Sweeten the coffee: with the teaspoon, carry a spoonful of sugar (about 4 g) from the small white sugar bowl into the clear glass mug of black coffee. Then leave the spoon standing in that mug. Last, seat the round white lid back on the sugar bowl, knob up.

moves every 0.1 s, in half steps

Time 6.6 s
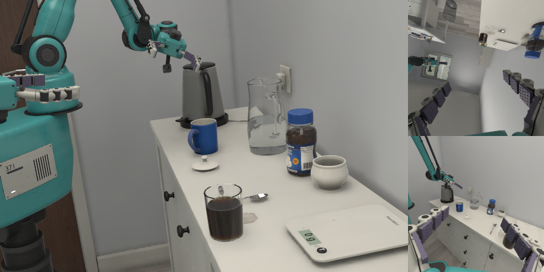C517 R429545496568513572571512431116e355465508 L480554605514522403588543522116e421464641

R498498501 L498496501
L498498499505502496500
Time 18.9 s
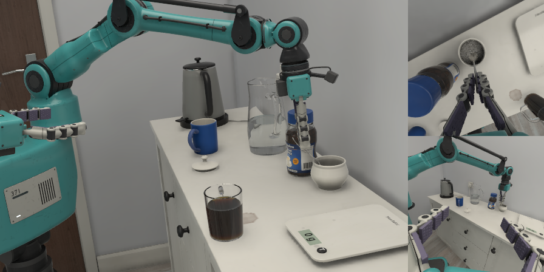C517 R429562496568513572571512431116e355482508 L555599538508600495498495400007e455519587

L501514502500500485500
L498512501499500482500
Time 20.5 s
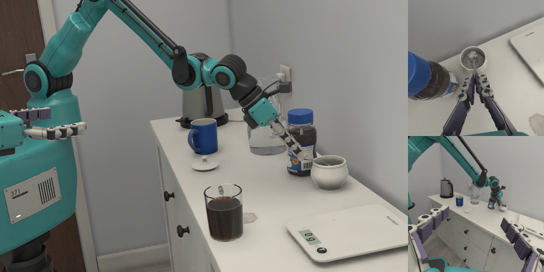C517 R429562496568513572571512431116e355482508 L552605539561579491494493400007e439499588

L486502502499498473500
L484504502499500473500
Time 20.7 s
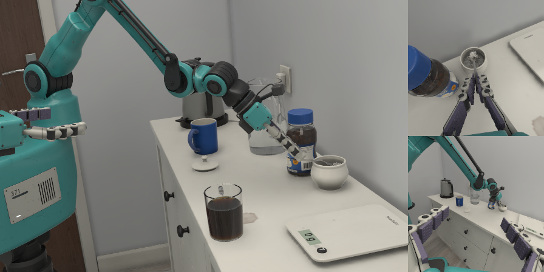C517 R429562496568513572571512431116e355482508 L550606538567573491494493400007e438499587

L482506503498500469500
L482506503499500467500
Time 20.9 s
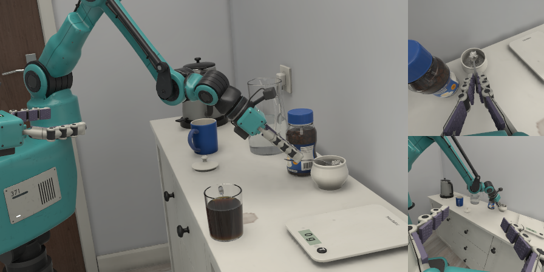C517 R429562496568513572571512431116e355482508 L549607539574567490494493400007e438499586

L484506502499500465500
L488504501499500465500
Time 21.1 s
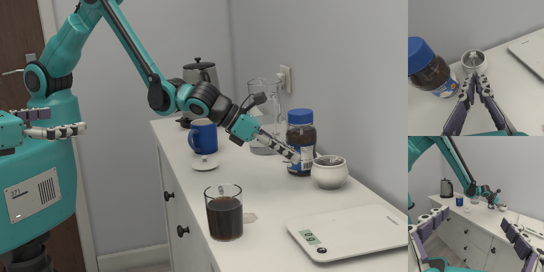C517 R429562496568513572571512431116e355482508 L548607539581558490493493400007e438500585

L490500503498500469500
L492494500499500475500
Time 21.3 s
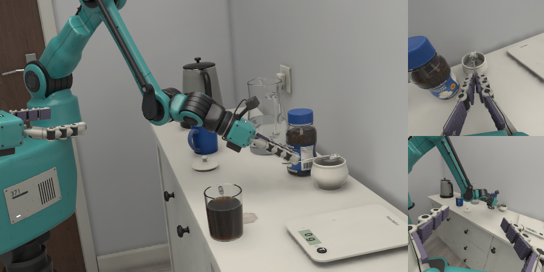C517 R429562496568513572571512431116e355482508 L547608539585551490492493401007e439503582

L496494501498500484500
hold
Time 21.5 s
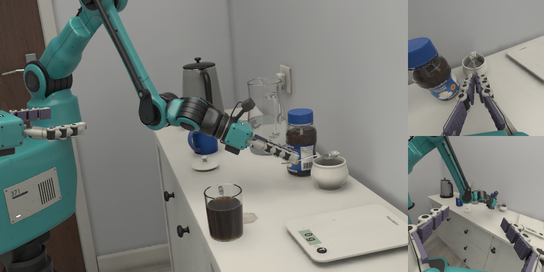C517 R429562496568513572571512431116e355482508 L546607539588546489492493401007e440504581

L501496502499500498500
hold
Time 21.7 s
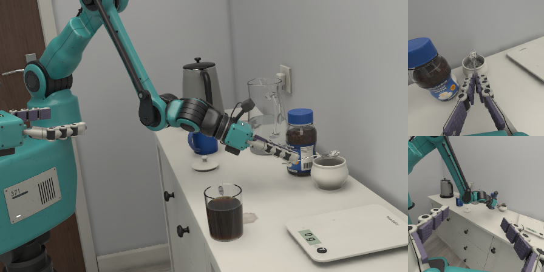C517 R429562496568513572571512431116e355482508 L547607539588545489492493401007e440504581

L499496502
hold
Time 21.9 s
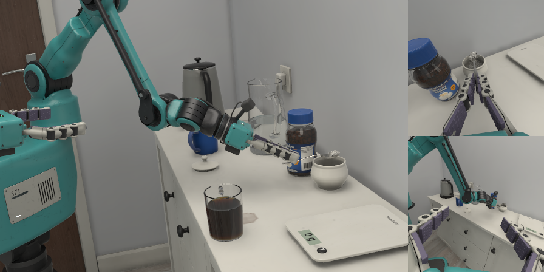C517 R429562496568513572571512431116e355482508 L547607539588546489492493401007e440504581

hold
L491488496
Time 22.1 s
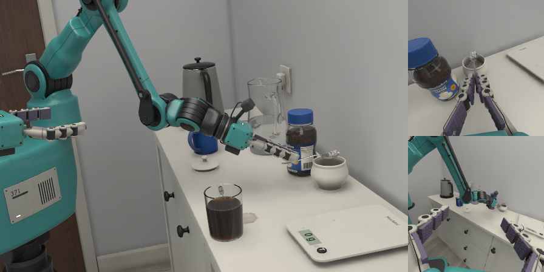C517 R429562496568513572571512431116e355482508 L547607539588546489492493401007e440504581

L481476491500502500500
L462468475502504501500
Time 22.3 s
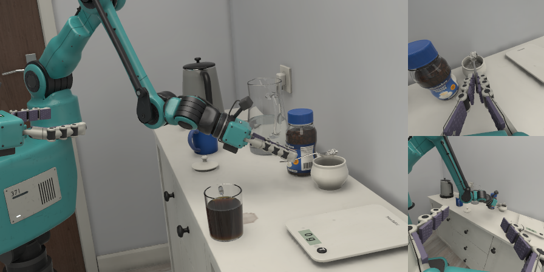C517 R429562496568513572571512431116e355482508 L545605538588546489491493401007e439503581

L444466463502506501500
L429470451502508501500
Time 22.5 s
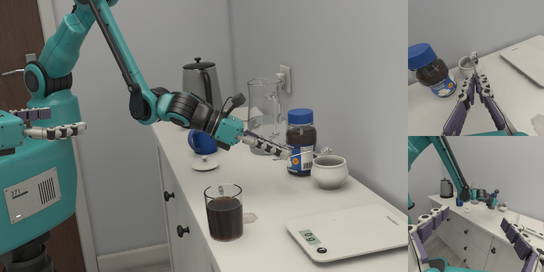C517 R429562496568513572571512431116e355482508 L539602534588547488489494401007e435500581

L424474448502508501500
L421478447503508503500
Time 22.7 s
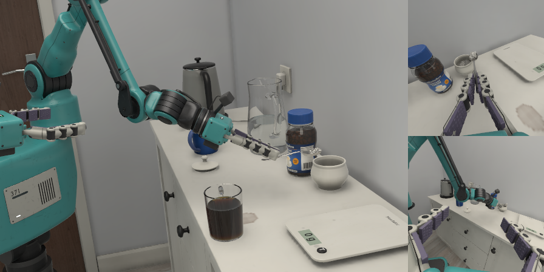C517 R429562496568513572571512431116e355482508 L532600529587547486487495401007e431497580

L421480445503506503500
L421482445503506503500
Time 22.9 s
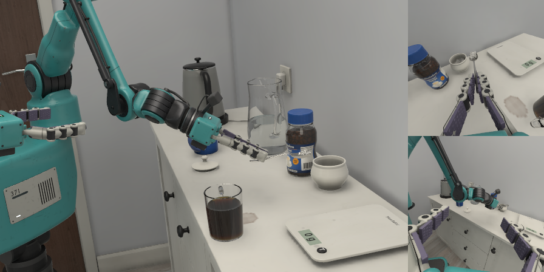C517 R429562496568513572571512431116e355482508 L525599524586548485485496401007e427495579

L421484445502508501500
L421486445502508501500
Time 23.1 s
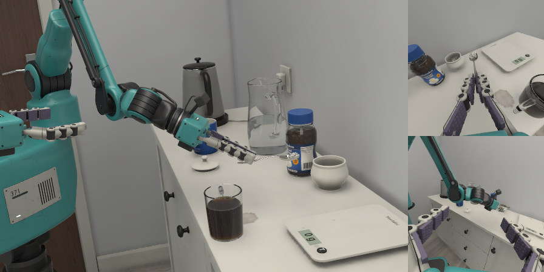C517 R429562496568513572571512431116e355482508 L519598520586549484483497401007e423493577

L421486445503508503500
L421488445503506503500
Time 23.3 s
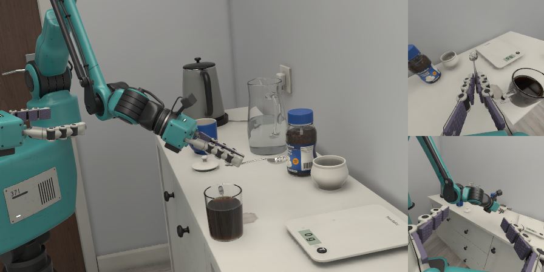C517 R429562496568513572571512431116e355482508 L512597515585549482481498402007e419492576

L421488445503508503500
L421490445503508503500
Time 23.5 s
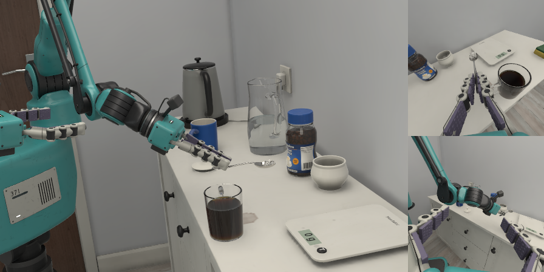C517 R429562496568513572571512431116e355482508 L503596509584551481478499402007e415491575

L421490447503508503500
L421490447503508503500
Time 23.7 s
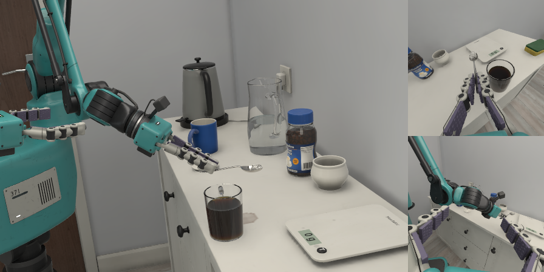C517 R429562496568513572571512431116e355482508 L496595504583552479476500403007e412490574

L423492446503508503500
L429494451503508503500
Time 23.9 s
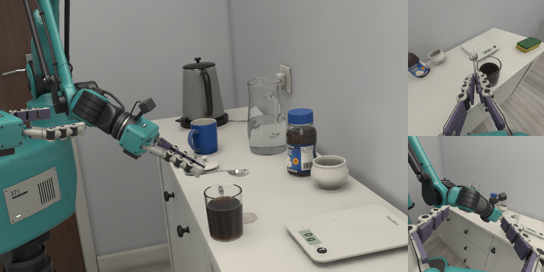C517 R429562496568513572571512431116e355482508 L489595499582553478474501404007e408490572

L436496457503508503500
L454494469505508511500
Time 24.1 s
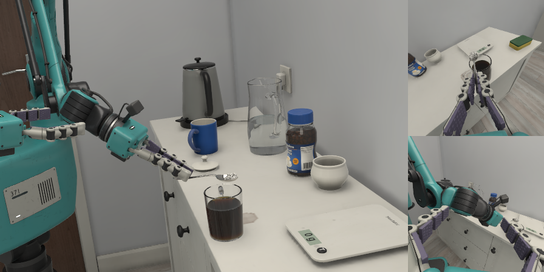C517 R429562495568513572571512431116e355482508 L483595495581554477471501404007e406489571

L472492483506506521500
L492486492509504533500
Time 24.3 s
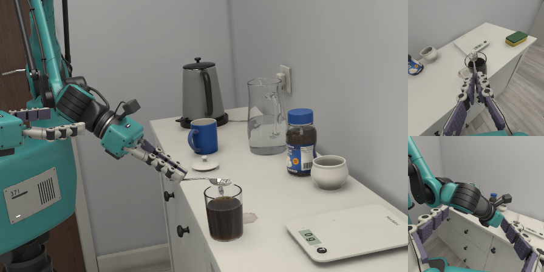C517 R429562495568513572571512431116e355482508 L481595494578559477470502405007e404488573

L503482497511502539500
L512478499508500544500
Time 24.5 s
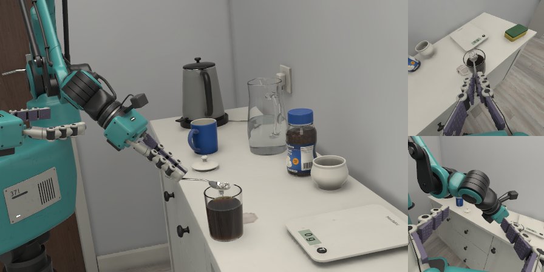C517 R429562496568513572571512431116e355482508 L481594493570568479469502405007e404486576

L514476498504498545500
L518476499501496543500
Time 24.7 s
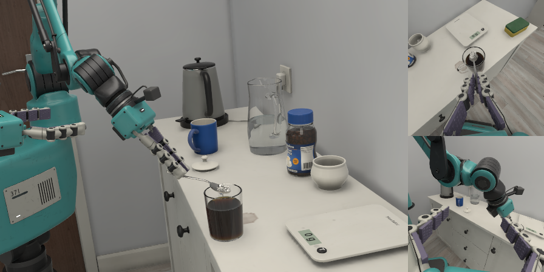C517 R429562496568513572571512431116e355482508 L483591493557580481470499405007e405484579

L518476499499494544500
L522478498497492542500
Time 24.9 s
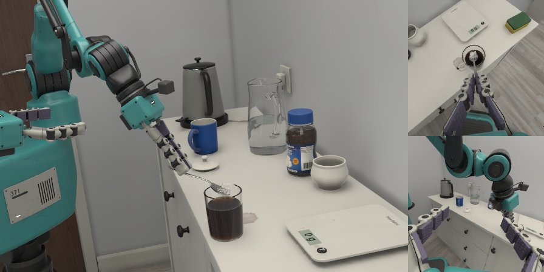C517 R429562496568513572571512431116e355482508 L485589492546587482473495404007e407484581

L524480496495490543500
L526484495497488542500
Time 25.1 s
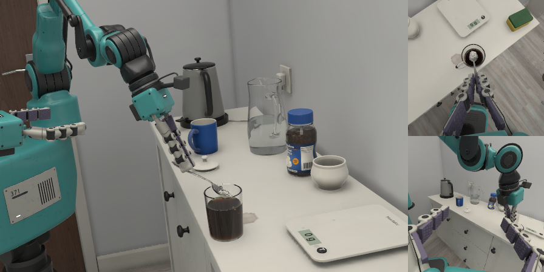C517 R429562496568513572571512431116e355482508 L487588492534592483477491403007e410485581

L528488496497488542500
L530494496497486542500
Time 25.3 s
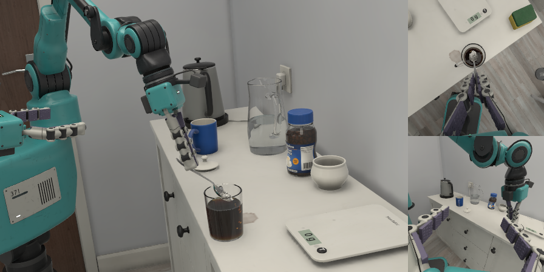C517 R429562496568513572571512431116e355482508 L489587491522596484482488402007e414487580

L532498495497486542500
L535506492501486543500
